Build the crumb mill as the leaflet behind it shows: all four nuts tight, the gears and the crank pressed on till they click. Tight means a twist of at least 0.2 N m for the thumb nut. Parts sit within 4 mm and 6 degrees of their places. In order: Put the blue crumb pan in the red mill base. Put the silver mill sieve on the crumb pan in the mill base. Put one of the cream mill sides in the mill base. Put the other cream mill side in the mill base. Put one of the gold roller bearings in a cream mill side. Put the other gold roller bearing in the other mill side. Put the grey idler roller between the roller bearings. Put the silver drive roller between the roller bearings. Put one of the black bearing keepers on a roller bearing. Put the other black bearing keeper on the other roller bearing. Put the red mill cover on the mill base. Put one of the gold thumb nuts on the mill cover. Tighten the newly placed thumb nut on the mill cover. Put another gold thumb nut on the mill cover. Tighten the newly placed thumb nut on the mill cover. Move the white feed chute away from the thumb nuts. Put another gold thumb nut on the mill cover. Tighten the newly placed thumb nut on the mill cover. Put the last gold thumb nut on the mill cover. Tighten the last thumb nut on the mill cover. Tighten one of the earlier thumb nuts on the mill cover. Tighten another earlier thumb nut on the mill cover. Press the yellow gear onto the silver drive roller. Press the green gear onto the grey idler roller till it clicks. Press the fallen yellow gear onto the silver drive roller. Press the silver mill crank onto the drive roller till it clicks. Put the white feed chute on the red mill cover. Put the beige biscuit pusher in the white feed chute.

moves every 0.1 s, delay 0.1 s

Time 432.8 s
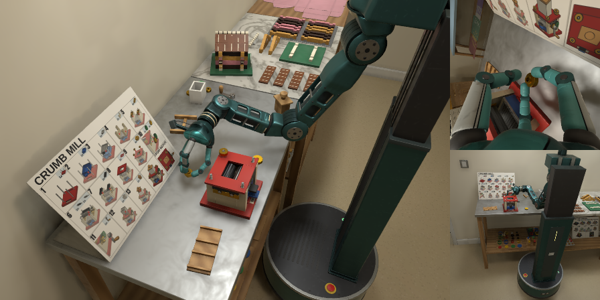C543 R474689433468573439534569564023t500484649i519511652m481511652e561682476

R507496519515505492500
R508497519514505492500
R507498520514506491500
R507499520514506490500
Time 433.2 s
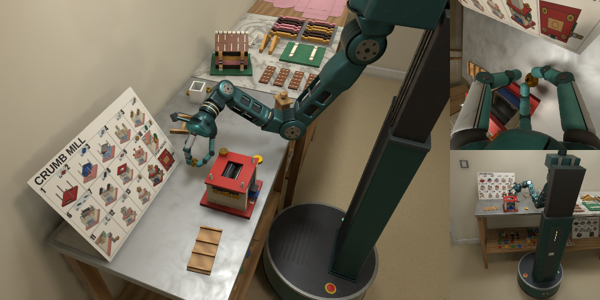C543 R477689441473586456545551573023t500484649i519511652m481511652e558680476

R507500520514505490500
R508501520514505490500
R507502519514505490500
R506503518513505490500
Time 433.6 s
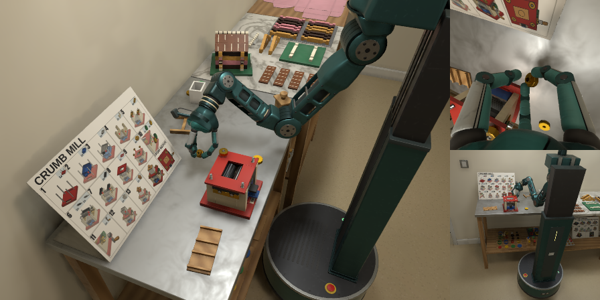C543 R481689451484596477558528577023t500484649i519511652m481511652e553677475

R506505517513506489500
R506506516513506489500
R505507514512505490500
R504507511511504491500
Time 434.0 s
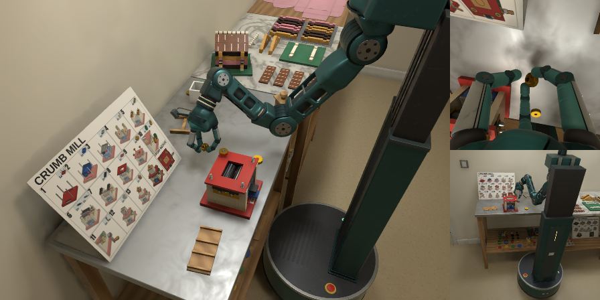C543 R483692459498600497567503575023t500484649i519511652m481511652e548675473

R502507508509504492500
R501507505508503493500
R501507503506503494500
R500507501505502495500
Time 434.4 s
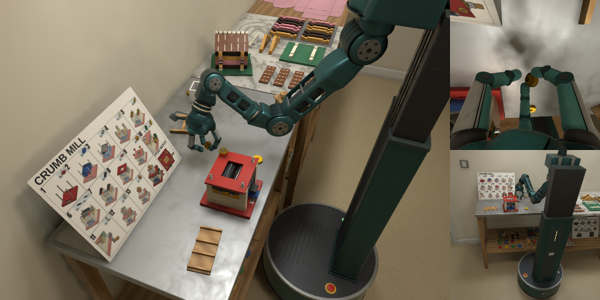C543 R485695462510599510570485570023t500484649i519511652m481511652e546672471

R500511500503501497500
R500515500
R501515500
R500511500
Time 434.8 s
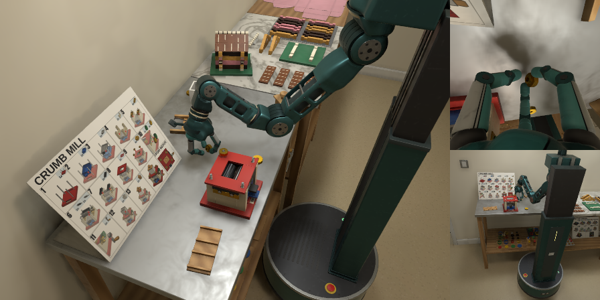C543 R485701463514598513570480568023t500484649i519511652m481511652e547673470

R500506500
hold
hold
hold
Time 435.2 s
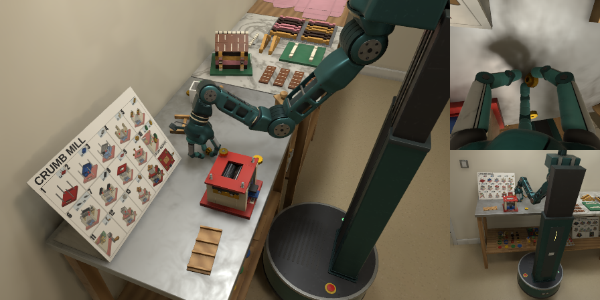C543 R485703462514598513570481568023t500484649i519511652m481511652e547674470

hold
hold
hold
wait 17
R500501500i489494495m511493495
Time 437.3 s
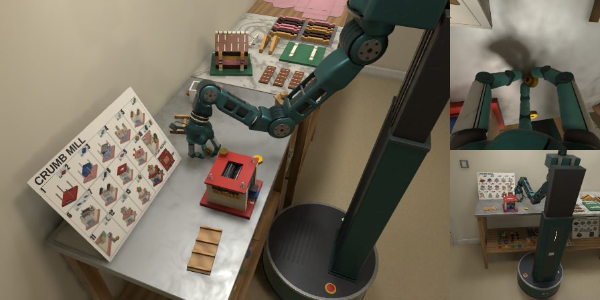C543 R485703462514598513570481568023t500484649i519511652m481511652e547674470

Rt500498501i492496496m508495496
Rt500493502i499500499m501499499
Rt500490503i504502500m496502500
Ri504503501m496503501
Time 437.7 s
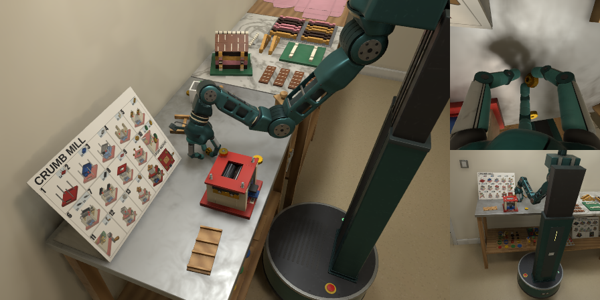C543 R485703462514598513570481568029t500478651i520512652m480512652e547674470

Rt500495502i504502501m496502501
Rt500495502
Rt500494502i501500500m499500500
R500500500t500494502
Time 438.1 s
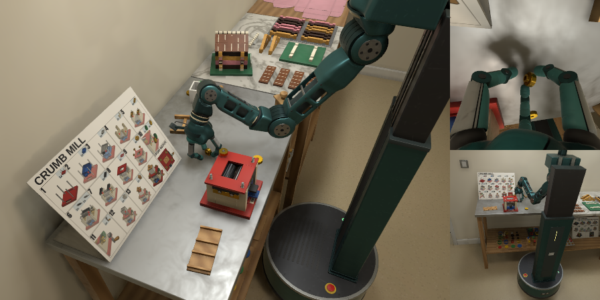C543 R485703463514598513570481568035t500476651i523514652m477514653e547674470

R500496500t500493502
R499492500
R499485500t500498500
R500481500t500502499
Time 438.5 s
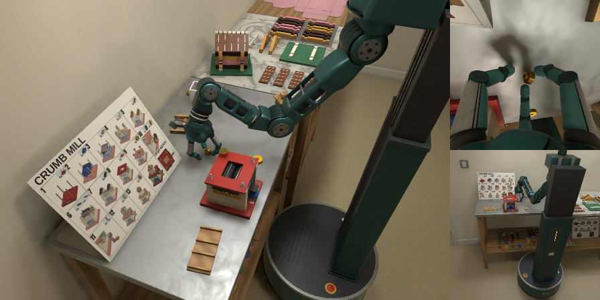C543 R485699463514598513570481568040t500470653i523513652m477513653e546673470

R500482500t500503499
R500486500
R500492500
hold
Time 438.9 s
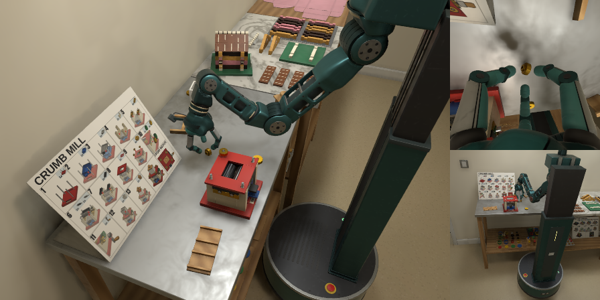C543 R485693463514598513570481568038t500473652i523513652m477513653e543671470

hold
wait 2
R498502509t500495500i505503500m495503500
R497505517
R497511517i504502500
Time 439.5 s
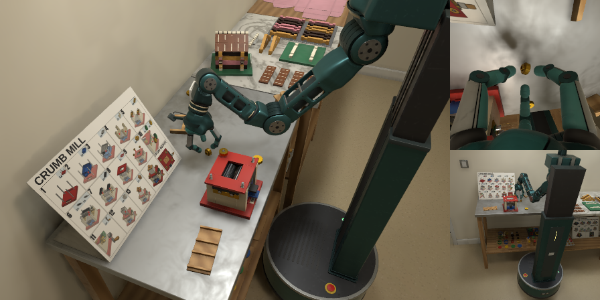C543 R484693465514598514570481568043t500470652i525515652m474515653e543671472

R498517513
R499517508
R499513503
R498507499
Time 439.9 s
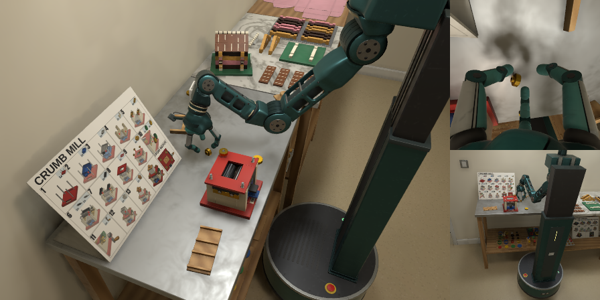C543 R483700470514598513570481568048t500468652i528516652m472516653e545672474

R497502497
R496500496
R496500496
R496500496
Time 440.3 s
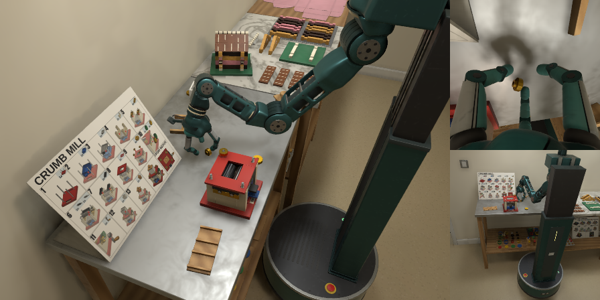C543 R482701469514598513570481568048t500468652i528516652m472516653e545672473

R497500496
R497500496
R496500496
hold
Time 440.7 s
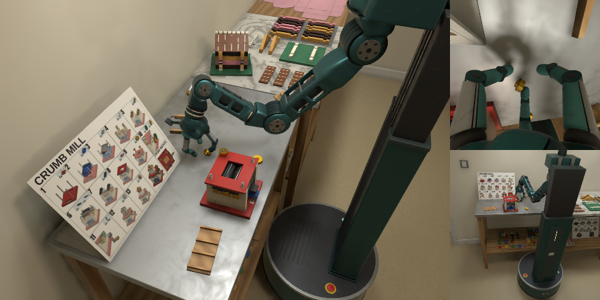C543 R481701467514598513570481568048t500468652i528516652m472516653e544671472

R500499500
R502496502
R504491504
R503482503
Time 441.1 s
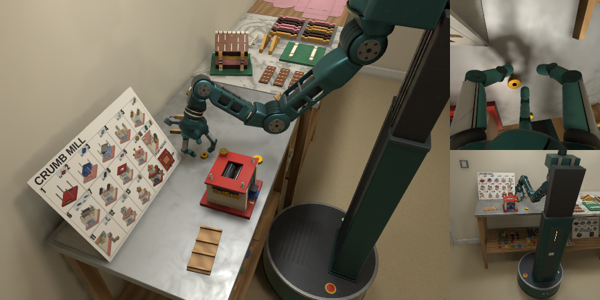C543 R481700467514598513570481568048t500468652i528516652m472516653e543671473

R502477502
R501484501
hold
hold
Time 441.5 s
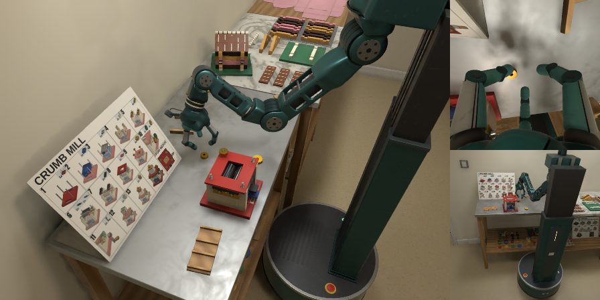C543 R482693468514598513570481568048t500468652i528516652m472516653e541669473

hold
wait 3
R503497494496498503500t500502500i499499500m502499500
R506495488493496507500t500504499i495497499m506497498
R508497485493495508500t500502500i498499500m502499500
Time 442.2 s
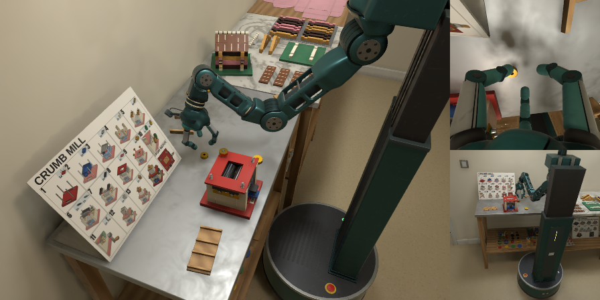C543 R482692466510599510569486571047t500469652i527516652m473516653e543671473

R508501485493496506500t500502499i498499499m503498499
R505504489494497504500t500505499i494496498m507496498
R502505494496498503500t500500501i499500500m501499500
R501503498498499502500t500503500i495497499m505497499
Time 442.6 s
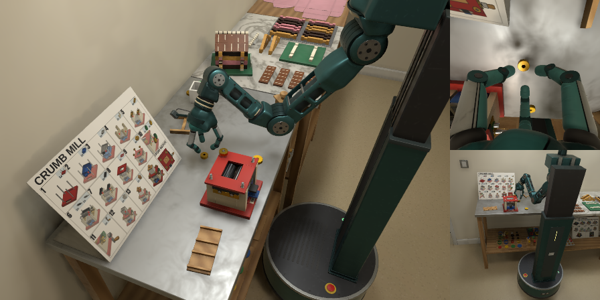C543 R485693460501600501566499575035t500473652i522513651m479512651e549675473

Rt500499501i502501502m497502502
Ri502501501
Rm497502501
hold
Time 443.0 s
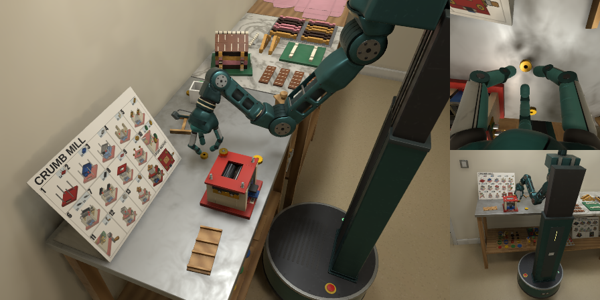C543 R485693460500600500566500575038t500473652i523513652m477513653e549675473

hold
R499509501500499500500
R499517501
R499519501
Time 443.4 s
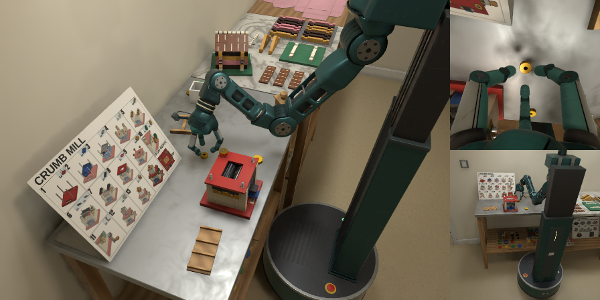C543 R485697460500600500565500576039t500473652i524514652m476514653e550676474

R499516500
R500514500
R500511500
hold
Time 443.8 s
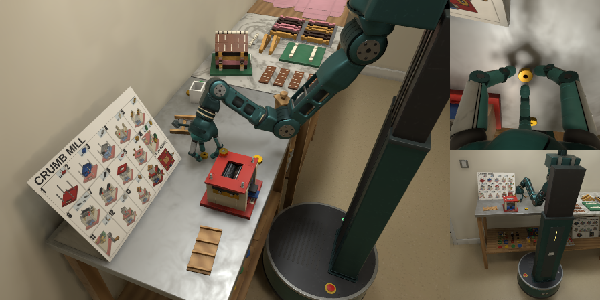C543 R484703460500600500565500576039t500473652i524514652m476514653e553678474

R500501500
R500500500
Rt500505500i496498500m504497500
hold
Rt500505500i496498500m504497500
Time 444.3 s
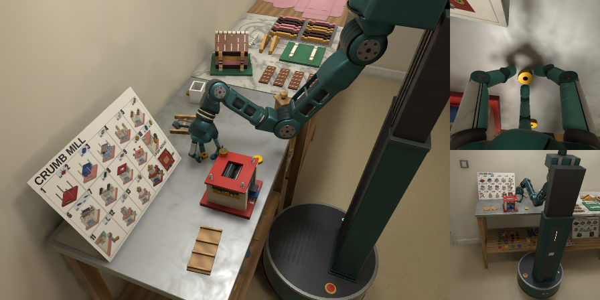C543 R484703460500600500565500576033t500476653i522513652m479512653e553678474

Rt500505500i496498500m505497500
Rt500505500i496498500
Rt500505500i496498500m504497500
Rt500500499i500500499m505497500
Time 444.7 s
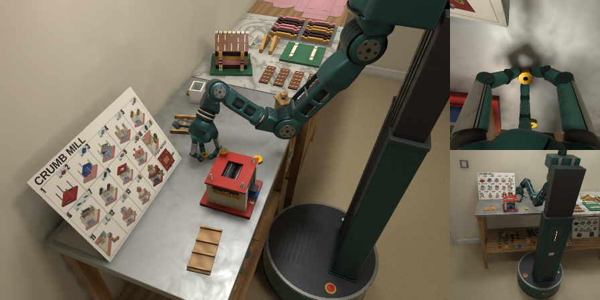C543 R484703460500600500565500576024t500481653i519511653m483510653e553678474

Rm505497500
Rt500505498i495497498m504498498
Rt500509497i490494496m506496496
Rt500510497i489493496m507496495
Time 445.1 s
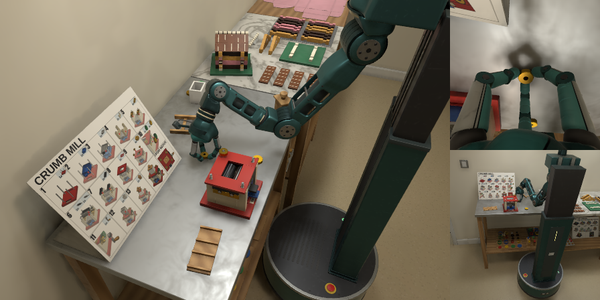C543 R484703460500600500565500576022t500481652i519511652m485509652e553678474

Rt500507497i491494496m507496496
hold
hold
R500499500
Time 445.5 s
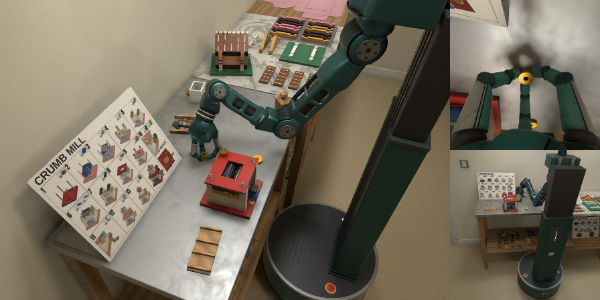C543 R484703460500600500565500576022t500481652i518511652m485509652e553678474

R500497500
R500496500
hold
hold
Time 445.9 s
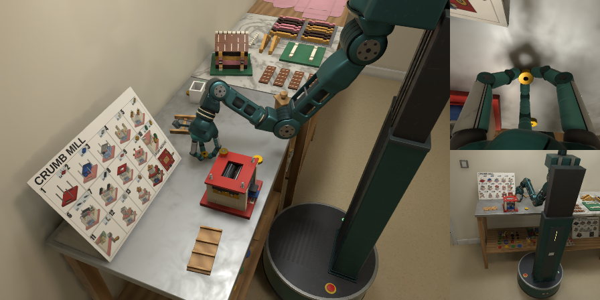C543 R484702460500600500565500576022t500481652i518511652m485509652e553678474

hold
R500498500
R500494500e500494500
R500488500e501487500
R500482500t500507498i492494497e501481500
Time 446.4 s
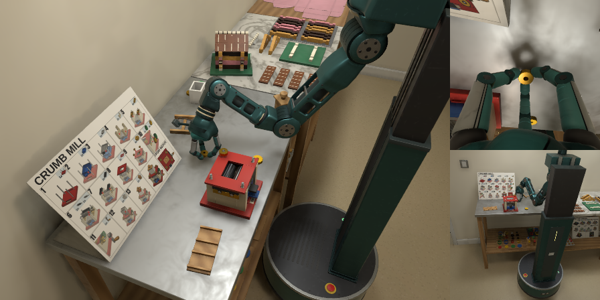C543 R484699460500600500565500576022t500481652i518511652m485509652e553675474

R500477500i492494497e499479500
R500474500i492494496e498478500
R500475500i491493496e498478500
R500477500i491493496e500479500
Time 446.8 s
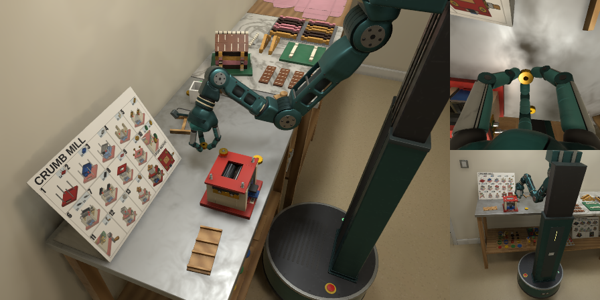C543 R484689460500600500565500576022t500481653i518511653m485509652e552665474

R500479500i492493496e500479500
R500479500i492493496e500479500
R500479500i492493496e500479500
R500479500i492493496e501480500
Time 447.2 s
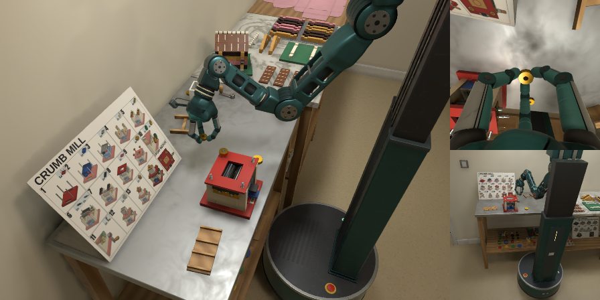C543 R484678460500600500565500576022t500481653i518511653m485509652e552656474

R500480500i492493496e501480500
R500480500i492493496e501480500
R500479500i492493496e500480500
R500480500t500507497i492493496e500480500
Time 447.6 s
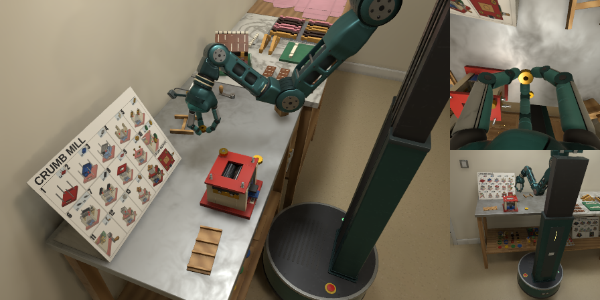C543 R484669460500600500565500576022t500481653i518511653m485509652e552647474

R500480500i492493496m506497497e501480500
R500482500i492493496m506497497e502480500
R500486500i492493496e503481500
R501492500i492493496e503488500
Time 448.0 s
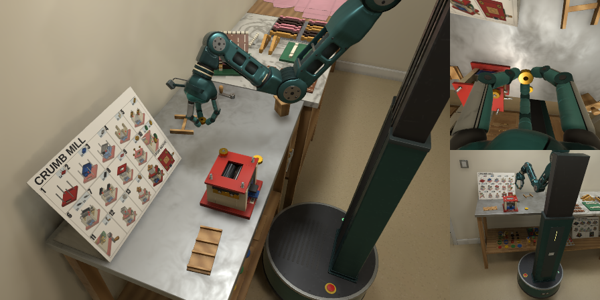C543 R484663460500600500565500576022t500481653i518511653m485509652e553638474

Ri492493496
Ri492493496
Ri492493496
Ri492493495
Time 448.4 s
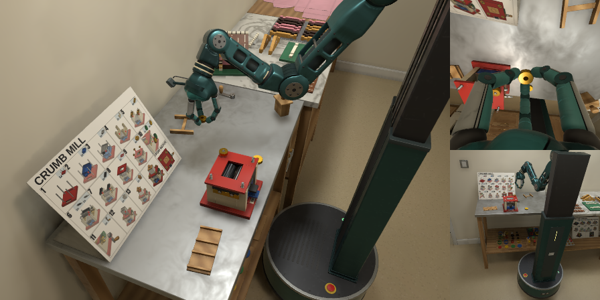C543 R484663460500600500565500576022t500481653i518511653m485509652e553637474

Ri492493495
R500497500500498500500i492493496
R500494498500494500500t500508497i492493496
R501492495500490500500i492492496
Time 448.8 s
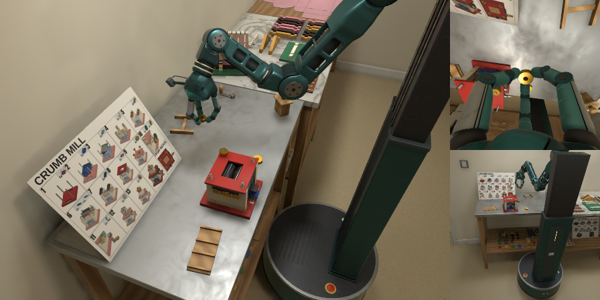C543 R484661460500600500562500578022t500482653i518511652m485509652e552637474

R502491489500487500500i491492496
R503491483500484500500i491492496
R504492477500483500500i491492496
R504494473500482500500i491492495
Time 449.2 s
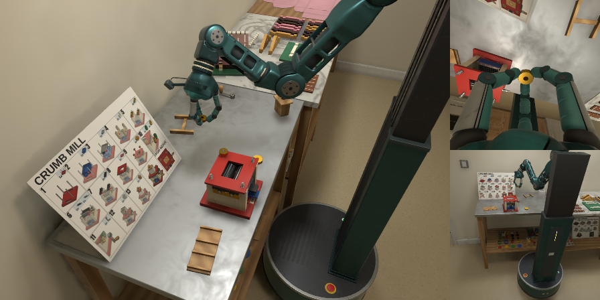C543 R486658452500600500540500592022t500482653i518511653m485509652e549635471

R505497471500482500500t500508496i491492495m507497497
R506499469499482499500i491492495
R506500467499482499500i491492495m507496497
R506501467500482500500i490492495
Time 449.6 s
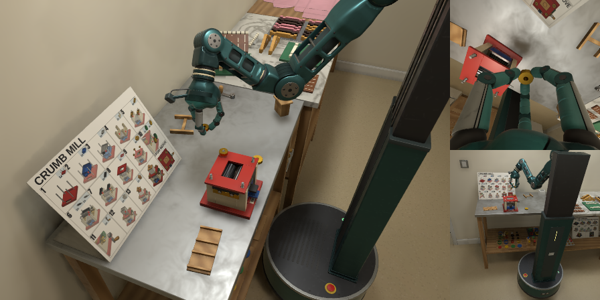C543 R488657440500600500516500599021t500482653i518510653m485509652e547633466

R506503467500481500500i490491495
R505504467500481500500t501509496i490491495m508496496
R505506467499482500500i490491494m508496496
R506507468499482500500i490491494m509496496
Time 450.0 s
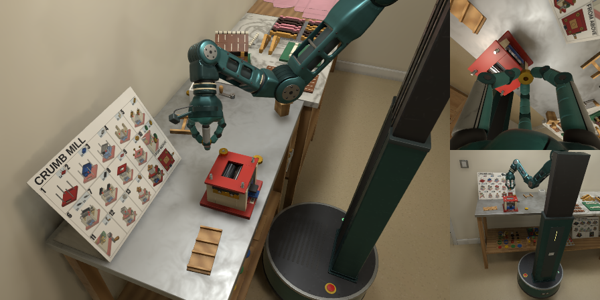C543 R491659425500600500488500599021t500482652i518510653m485509652e546631459

R505508471500482500500i490491494
R505509475500483500500i490491495
R504509479499485500500t501510496i490491495m510495496
R503509485499487500500i490491495
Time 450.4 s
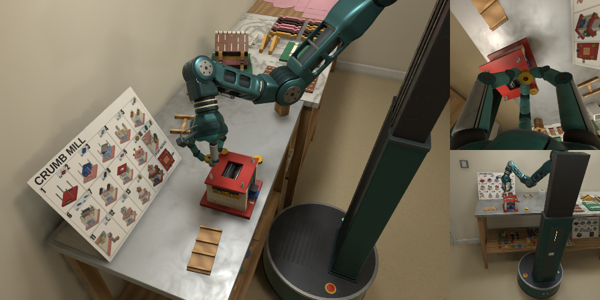C543 R493663414500600500463500593021t500482652i518510652m485509652e544628453

R502509490500488500500i489490494m509495495
R501508494500490500500i489490494
R500506497500493500500i489490494
R500504498500495500500i489491494
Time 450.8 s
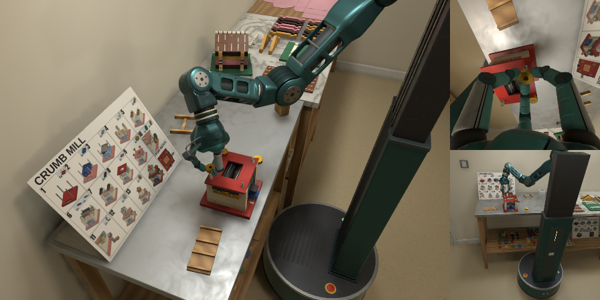C543 R493667411500600500450500587021t500482653i518510653m485509652e543626450

R501502499i489490494
Rt501510496i489490494
Rt501510496i489490494
Rt501510496i489490494m509496496
Rt501510496i489490494
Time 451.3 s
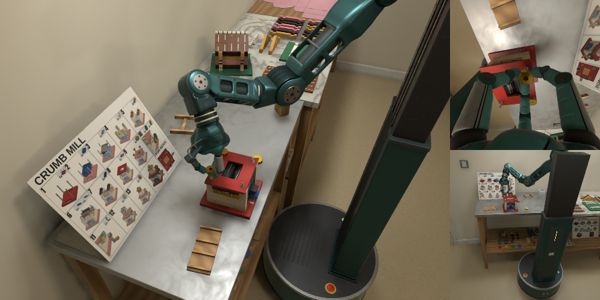C543 R493667410500600500448500585021t500482653i518510653m485509652e543626450

Rt501510496i489490494m509496496
Ri489490494m509496496
Ri489490494m509496496
R500500501t501510495i489490494m509496496
R500501502t501510495i489490494m509496496
R500502503i489490494m509496496
Rt501509496i489490494m509496496
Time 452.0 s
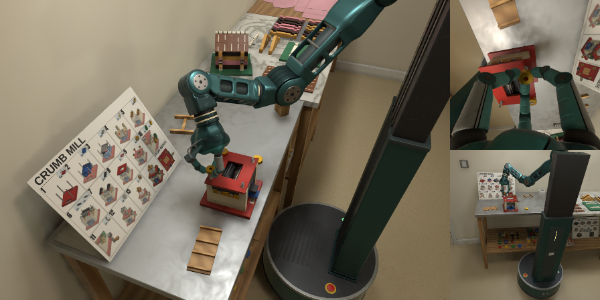C543 R493668411500600500448500585021t500482652i518510653m485509652e543626451

Rt501509496i489490494m509496496
R500501500t501509496i489490494m509496496
R500502500t501509496i489490494m509496496
Rt501509496i489490494m509496496
Rt501509496i489490494m509496496
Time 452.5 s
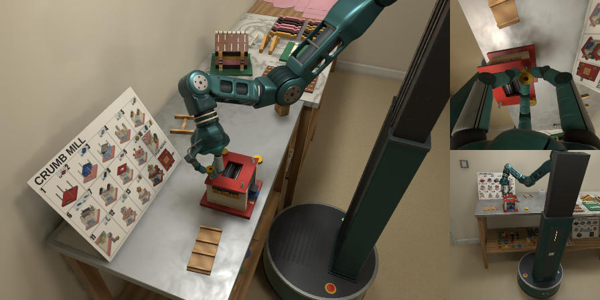C543 R493669411500600500448500585021t500482652i518510653m485509652e543626451

R501500500t501509496i489490494m509496496
Rt501509496i489490494m509496496
Rt501509496i489490494m509496496
Rt501509496i489490494m509496496
Rt501509496i489490494m509496496
Rt501509496i489490494m509496496
Rt501509496i489490494m509496496
R500500499499501501500t501509496i489490494m509496496
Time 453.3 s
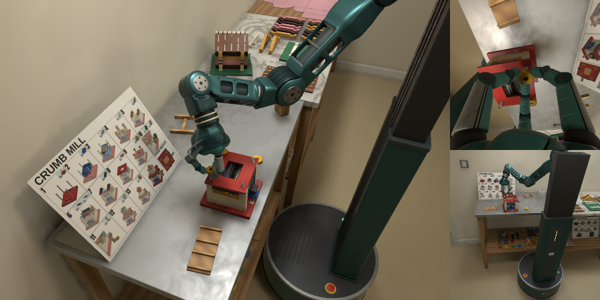C543 R494669411500600500448500585021t500482652i518510653m485509652e543627451

R500501499t501509496i489490494m509496496
R500502500t501509496i489490494m509496496
R500503500t501509496i489490494m509496496
R500504500t501509496i489490494m509496496
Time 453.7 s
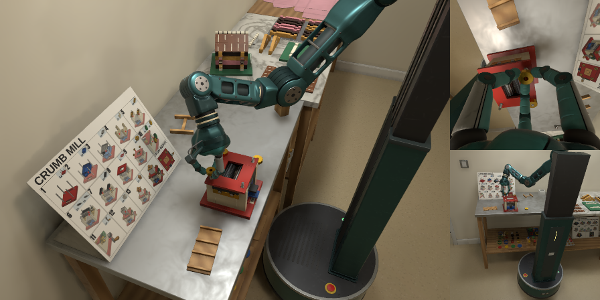C543 R493670411499600499449500586021t500482652i518510653m485509652e544627451

R500503500t501509496i489490494m509496496
Rt501509496i489490494m509496496
Rt501509496i489490494m509496496
Rt501509496i489490494m508496496
Rt501509496i489490494m508497496
Rt501509496i489490494m508497496
Rt501509496i489490494m509497497
Rt501509496i489490494m509497497
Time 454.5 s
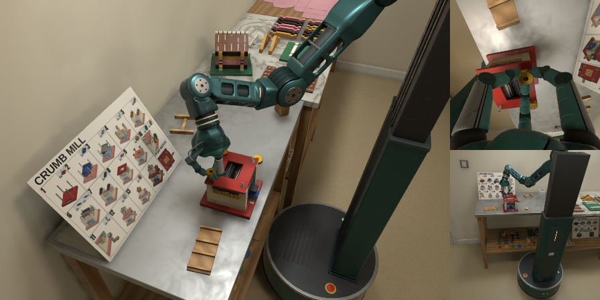C543 R493671411499600499449500586021t500482652i518510653m485509652e544627451

Rt501509496i489490494m509496497
R500501500t501509496i489490494m509496496
R500504500t501509496i489490494m509496496
R500507500t501509496i489490494m509496496
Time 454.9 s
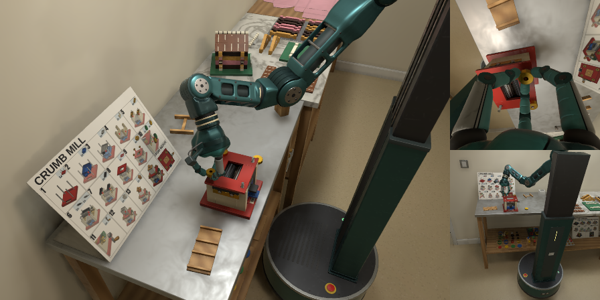C543 R493671411499600499449500586021t500482652i518510653m485509653e544627451

R500507500t501509496i489490494m509496496
R500505500t501509496i489490494m509496496
Rt501509496i489490494m509496496
Rt501509496i489490494m509496496
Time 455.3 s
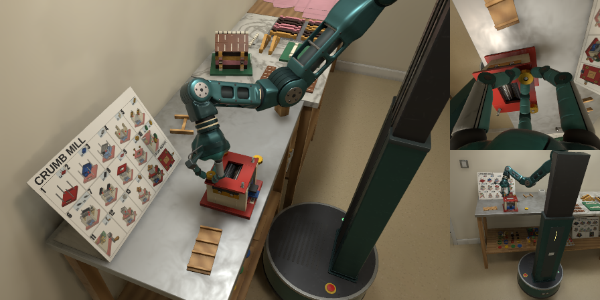C543 R493673411499600500449500586021t500482652i518510653m485509653e545628451

Rt501509496i489490494m509496496
Rt501509496i489490494m509496496
Rt501509496i489490494m509496496
Rt501509496i489490494m509496496
R500500500500506500500t501509496i489490494m509496495
R500500499500518500500t501509496i489490494m509496495
R500500499500527500500t501509496i489490494m509497496
R500500499500530500500t501506498i493492496m506499498
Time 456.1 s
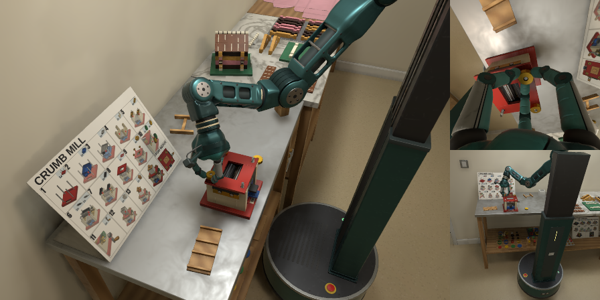C543 R493673411499600500465500594021t500482652i518510652m485509652e548631452

R500500499500531500500t501507497i493492496m506499498
R500500499499531501500i492491495m506498497
R500500499499531501500i490491495m507498497
R500500500500531500500t501508496i489490494m509497496
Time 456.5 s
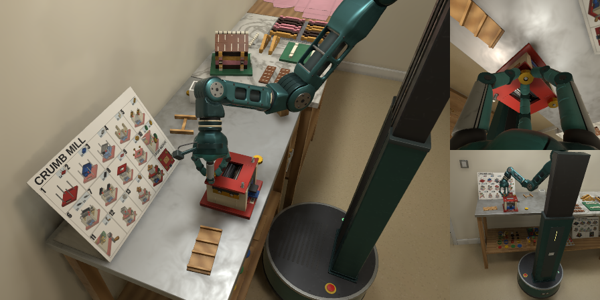C543 R493673410499600499511501599022t500482652i518510652m484509652e554635454

R500500500500531500500t501509496i489490494m509497496
R500500499500531500500i489490494m510496496
R500500499500531500500i490490494m510496496
R500500500500531500500i490490494m510496496
